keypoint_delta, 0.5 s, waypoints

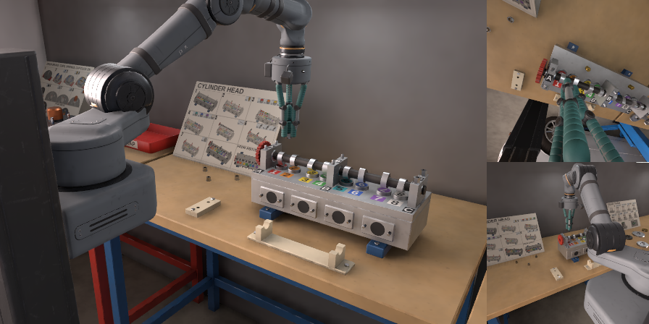R 122 321 1123, -1 100 0, 87 1 49, 12. Base. Camera 1359, 0 34 94, 100 0 0

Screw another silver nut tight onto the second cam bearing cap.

R604501434517500490481500509 B500500500
